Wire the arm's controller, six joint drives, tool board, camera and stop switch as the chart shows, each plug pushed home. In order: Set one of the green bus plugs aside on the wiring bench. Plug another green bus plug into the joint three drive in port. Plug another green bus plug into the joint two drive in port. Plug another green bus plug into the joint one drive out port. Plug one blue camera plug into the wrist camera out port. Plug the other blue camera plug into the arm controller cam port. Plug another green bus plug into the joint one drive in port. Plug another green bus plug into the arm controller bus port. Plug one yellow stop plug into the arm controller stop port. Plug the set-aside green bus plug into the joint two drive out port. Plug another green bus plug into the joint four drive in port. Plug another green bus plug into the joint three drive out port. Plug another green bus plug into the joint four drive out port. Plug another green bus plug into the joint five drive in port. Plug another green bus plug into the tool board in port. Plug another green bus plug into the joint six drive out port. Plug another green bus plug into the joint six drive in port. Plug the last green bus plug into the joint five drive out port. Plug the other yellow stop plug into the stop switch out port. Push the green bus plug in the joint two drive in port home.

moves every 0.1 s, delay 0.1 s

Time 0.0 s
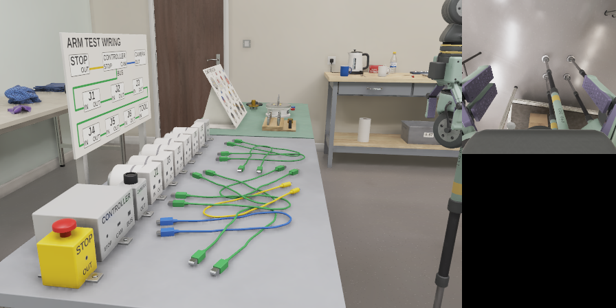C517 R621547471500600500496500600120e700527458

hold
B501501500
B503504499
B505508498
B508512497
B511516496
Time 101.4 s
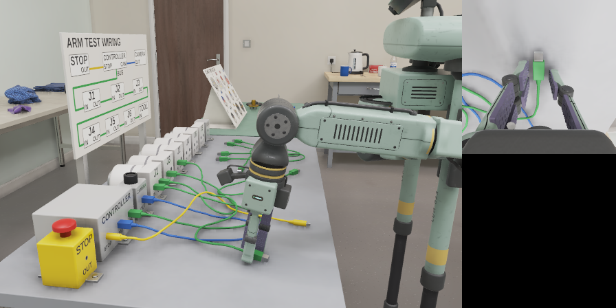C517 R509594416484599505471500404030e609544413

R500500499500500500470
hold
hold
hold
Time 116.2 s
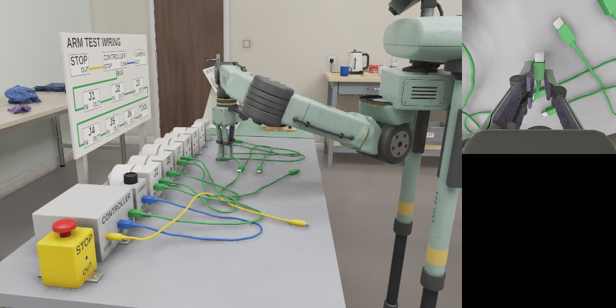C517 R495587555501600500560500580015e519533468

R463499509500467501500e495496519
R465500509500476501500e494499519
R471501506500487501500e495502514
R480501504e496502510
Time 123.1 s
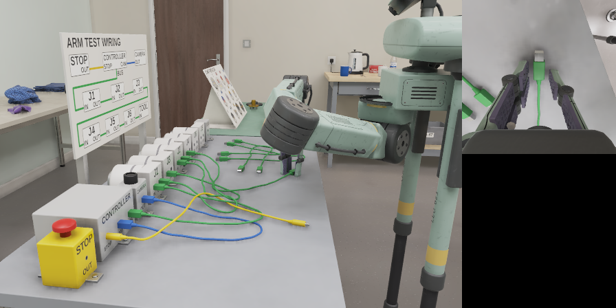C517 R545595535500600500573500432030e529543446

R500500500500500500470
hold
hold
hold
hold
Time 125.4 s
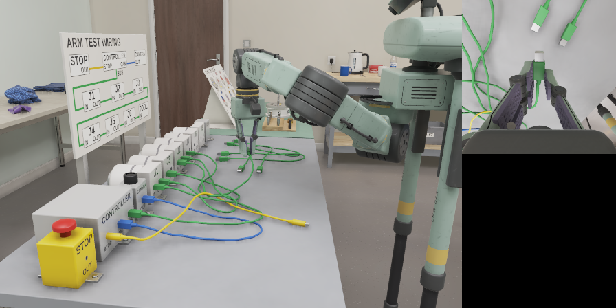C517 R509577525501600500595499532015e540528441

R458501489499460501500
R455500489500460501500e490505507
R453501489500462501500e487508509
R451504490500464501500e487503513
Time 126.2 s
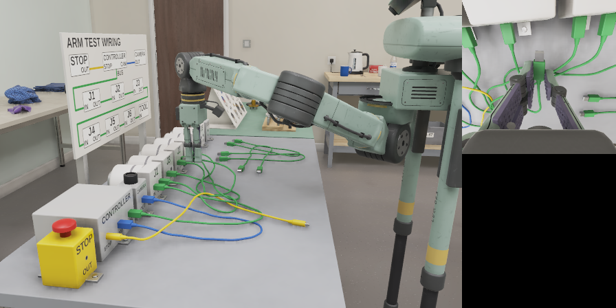C517 R473580517501600500521500598015e531530450

R493517502
R498509501
hold
hold
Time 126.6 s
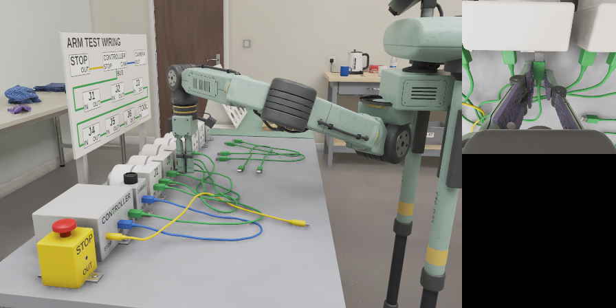C517 R468587518500600500514500599015e529533451

hold
R498500501500500501500
R495500502
R494500502
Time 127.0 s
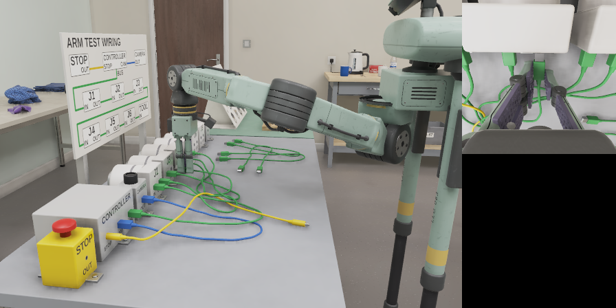C517 R468587518500600500514500599015e529533451

R494500501
R494500501
R494500501500500501500
R492500502
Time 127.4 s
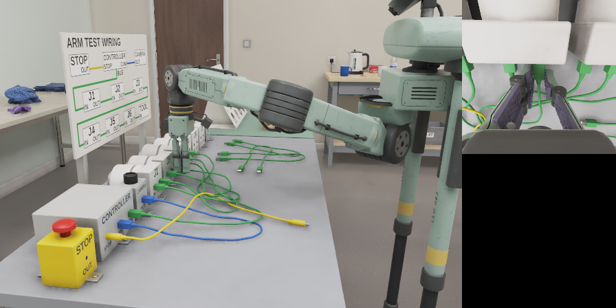C517 R465587518500600500514500599015e527534453

R489501502
R489500502
R489501502
R491501502
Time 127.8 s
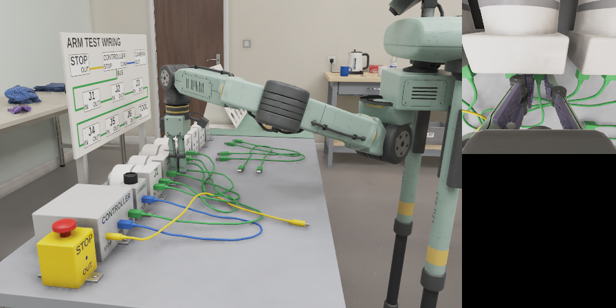C517 R463587518500600499514500599015e526535455

hold
R496501501501500502500
R498501501
R500501500
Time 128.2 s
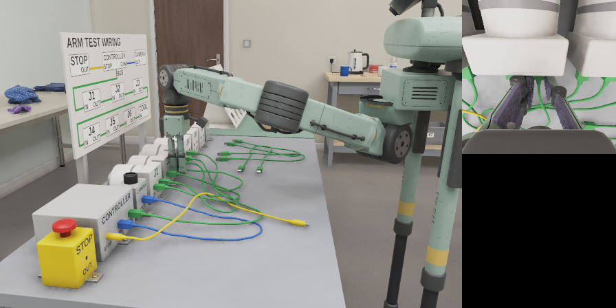C517 R463587519500600500514500599015e525535455

R501501500
hold
hold
R501500500500500500515
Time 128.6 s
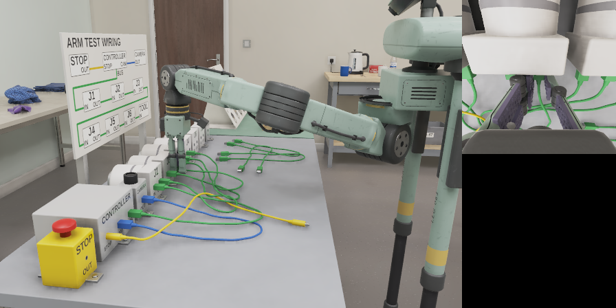C517 R463587518499600500514500599015e526535454

hold
hold
R500500500
R500499500
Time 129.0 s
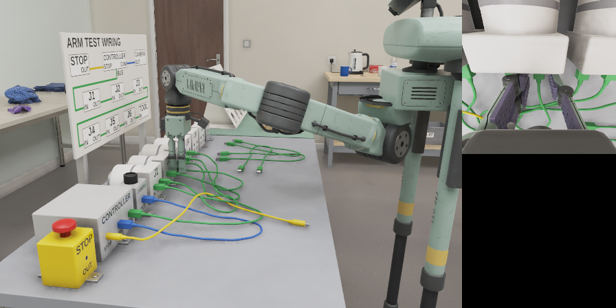C517 R463587518499600500514500599030e526535454

R503492500e503492500
R508483500
R520476501
R530475504
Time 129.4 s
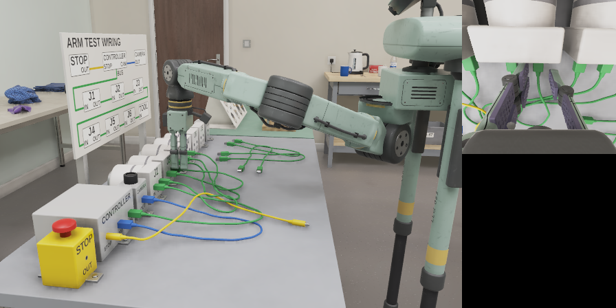C517 R465583519499600500514500599030e527532454

R533480520500498499500e504492500
R531487537500496499500e492499512
R526494550500495499500
R522498551500494499500
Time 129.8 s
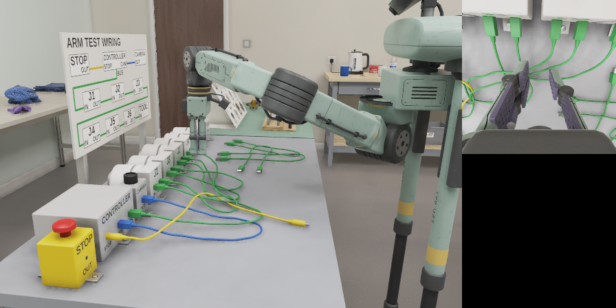C517 R478575529499600500510500599030e529529453

R522500552500494499500e486492532
R521503551500494499500e483500534
R521506551500494499500e481509534
R521510550501494500500
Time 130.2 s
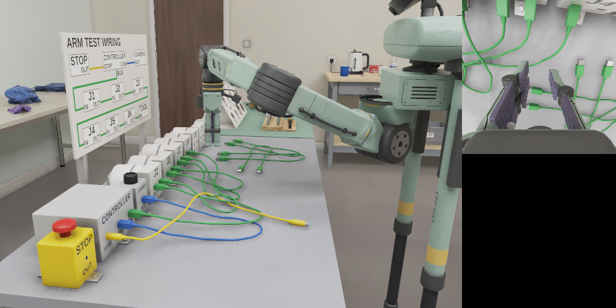C517 R487576550500600499502501600030e523527466

R518512544501495500500
R516513538500496500500
R511513528
R508511520501498500500
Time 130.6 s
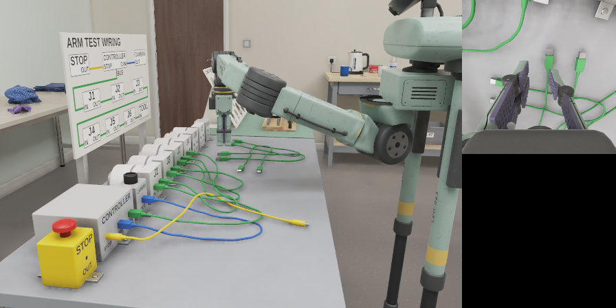C517 R495581569500600499495501600030e516531482

R504506510
R502502503
hold
hold
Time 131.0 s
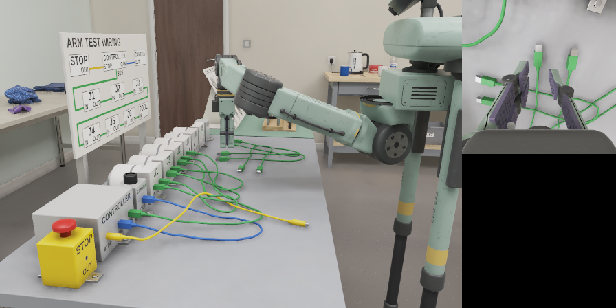C517 R496583571500600500494500600030e515532484

hold
hold
R499508500500501500500e500500499
R499516500500502500500
R500523499500502500500
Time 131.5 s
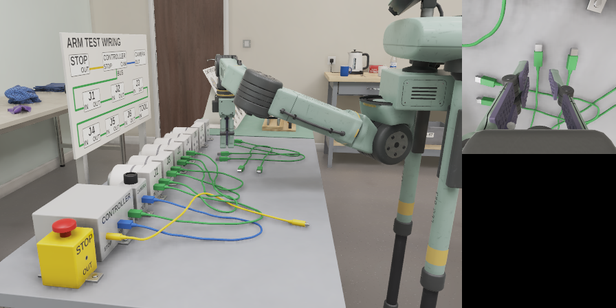C517 R496584571500600500494500600030e515532483

R501525499500502500500
R500522500
R500516500
R500508500
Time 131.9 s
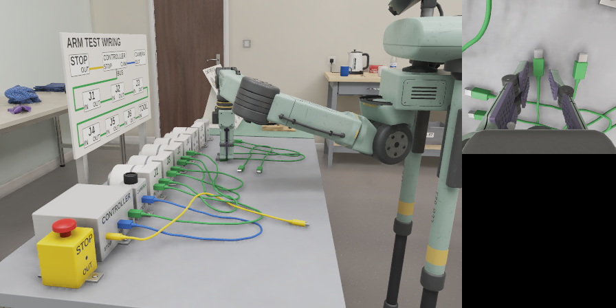C517 R496593571500600500497500600030e514536482

hold
R500500500
R500500500500500500470
R500500500
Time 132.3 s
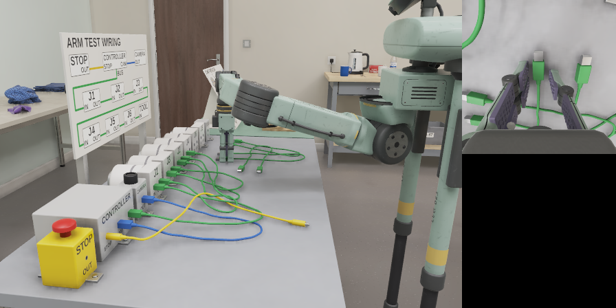C517 R496595571500600500497500600030e513537482

hold
hold
hold
hold
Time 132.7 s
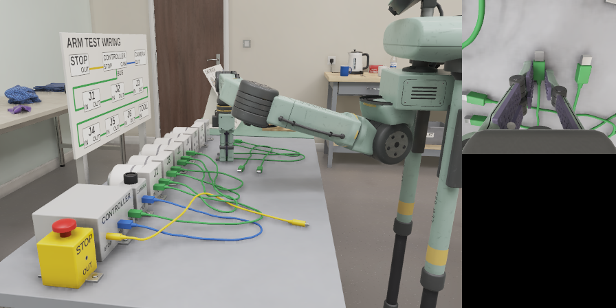C517 R496595571500600500497500600016e513537482

hold
hold
hold
hold
R499492500
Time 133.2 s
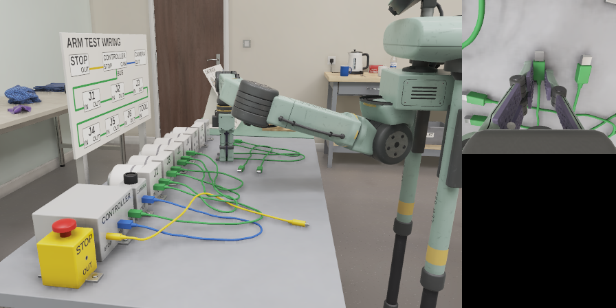C517 R496595571500600500497500600015e513537482

R496482499500501500500e503490501
R487472497500504500500e504488502
R478468494500508500500e503490503
R468471494500510500500e501494506
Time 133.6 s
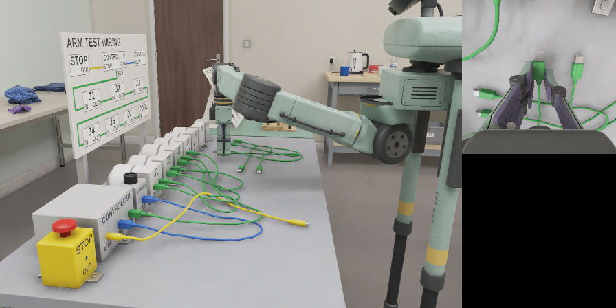C517 R492587570500600500500500600015e514534483

R463479495500511500500e498498511
R469499499499509500500e496505511
R477515501
R486520502500502501500
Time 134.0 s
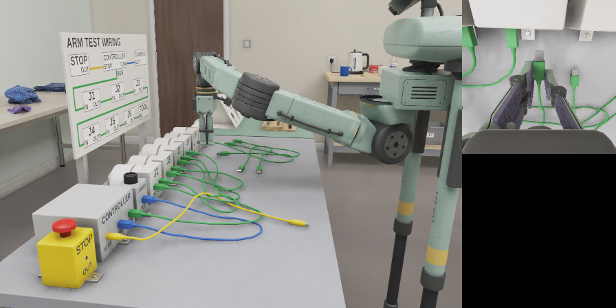C517 R479582569501600500514500599015e514534486

R494516501
R499509500
hold
hold
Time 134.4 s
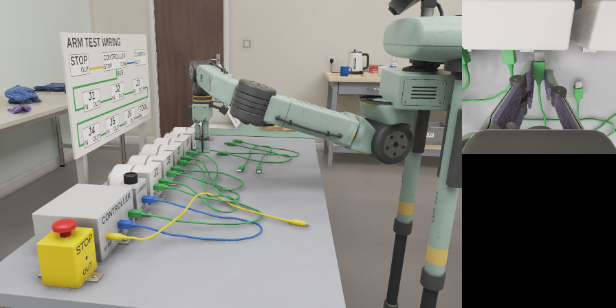C517 R476587569500600500515500599015e513537487

hold
R498500501500500503500
R496499501501500505500
R494499501
R494500501
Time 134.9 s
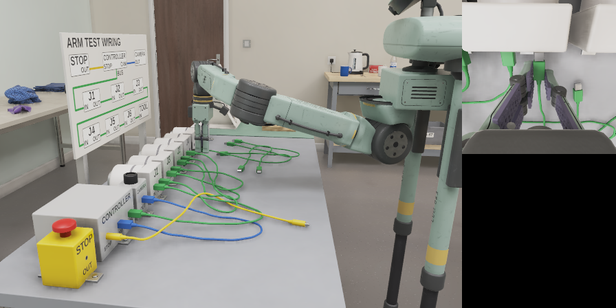C517 R476587569497600501515500599015e513537486

R493501501
R493500501
R492499501
R490500502500500501500
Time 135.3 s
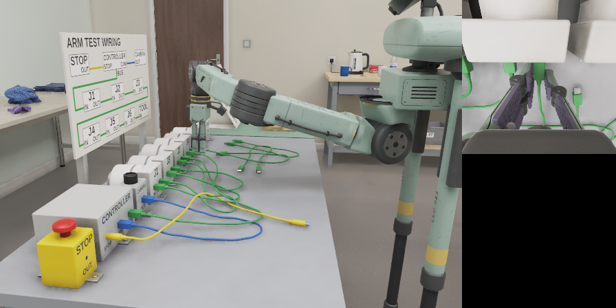C517 R473587570496600501515500599015e512538488

R489500502
R489500502
R490500502
hold
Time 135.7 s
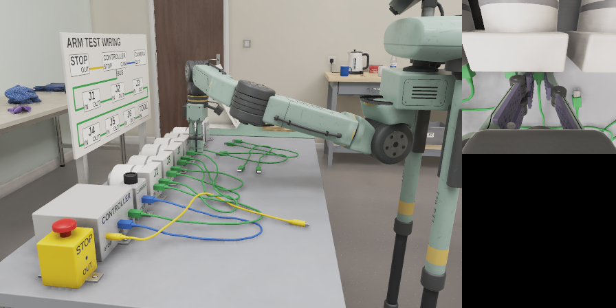C517 R471587570497600500515500599015e512538489

R496500501
R499500501e502495498
R501500500
R502500500
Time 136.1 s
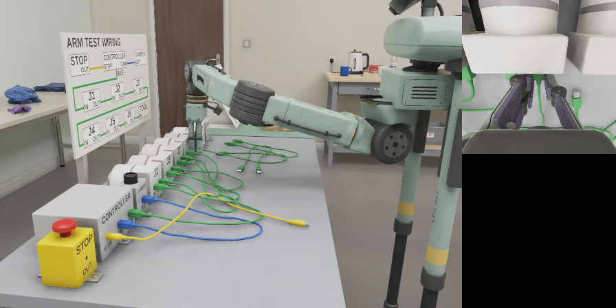C517 R471587570496600500515500599015e512538489

hold
hold
R502499500500500500515
hold
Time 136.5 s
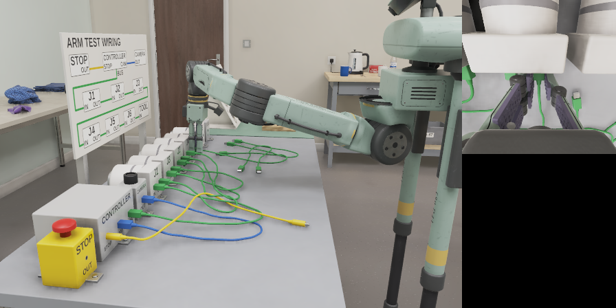C517 R471587570495600501515500599015e512537488

hold
hold
hold
hold
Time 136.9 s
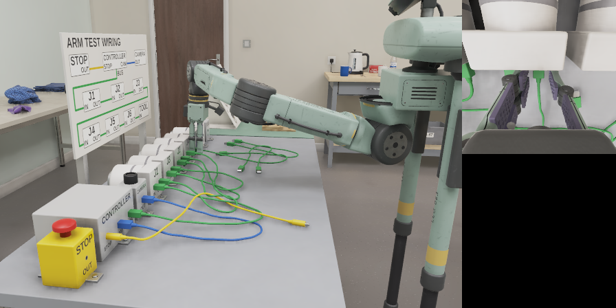C517 R471587570495600501515500599030e513537488

R500499500
R503492500
R508484500
R520478500500499500500
R531479503500498499500
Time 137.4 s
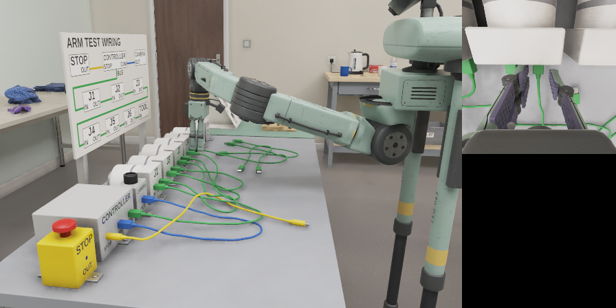C517 R474583570495600501515500599030e514534487

R537489516499493498500e504487507
R537500529499488497500e500492520
R531508534499486497500e498497526
R524510531500488497500e498500524
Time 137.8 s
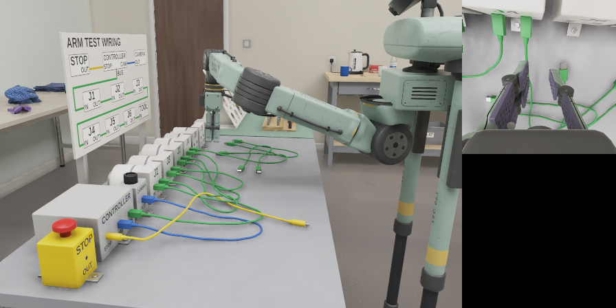C517 R486579576497600500505500600030e514531490

R518508525501491498500
R513506518501494498500
R507504510500497499500
hold
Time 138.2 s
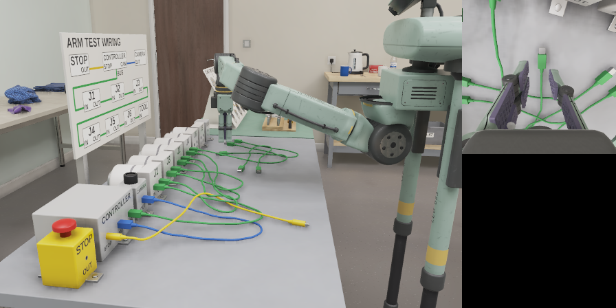C517 R495583587500600500491500600030e514531500

hold
hold
hold
R500508500500501500500
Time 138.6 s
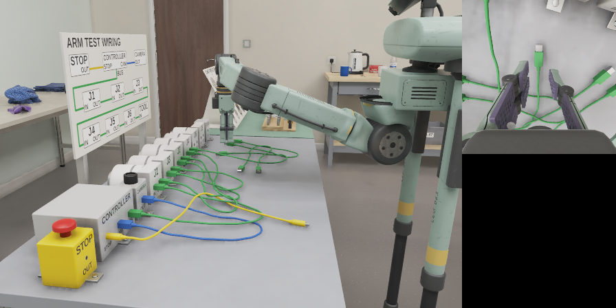C517 R495583587500600500491500600030e514531500

R500516500
R500523499500501500500
R500525499501501500500e496510497
R500522499500501500500e497509497
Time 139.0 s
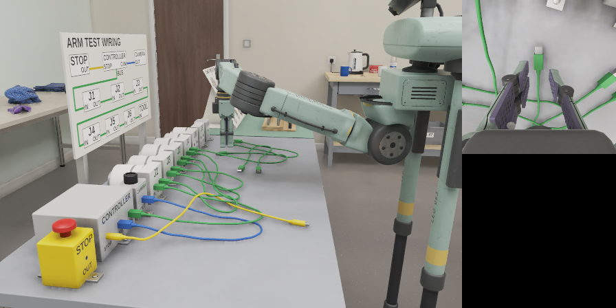C517 R495588587500600500492500600030e512534499

R499516500e498506499
R500509500
hold
hold
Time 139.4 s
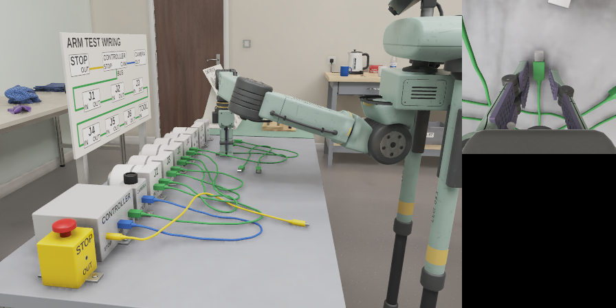C517 R495595587500600500493500600030e512537499

R500499500500500500470
hold
hold
hold
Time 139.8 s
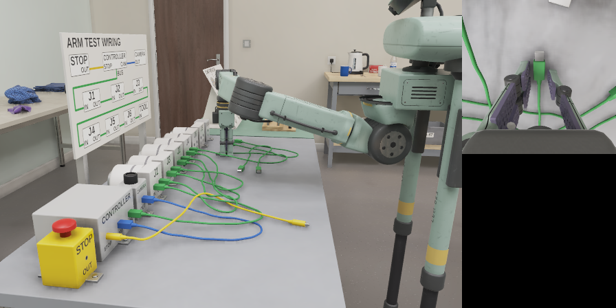C517 R495595587500600500493500600022e512537498

hold
hold
hold
hold
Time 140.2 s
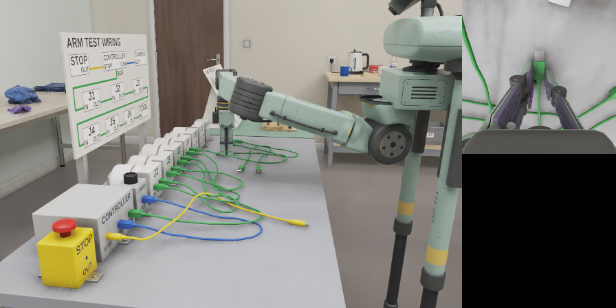C517 R495595587500600500493500600015e512537499

R499493502
R499485506500501500500
R497478515500503500500
R495475526500506500500
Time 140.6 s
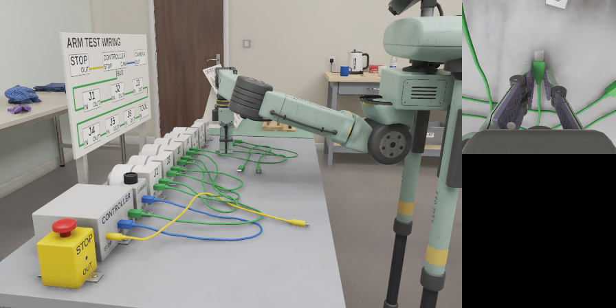C517 R495592588500600500493500600015e512536500

R492474536500509500500e505494541
R490476540500511500500e508494546
R485483538501510501500e508498546
R481492532501509501500e508503540
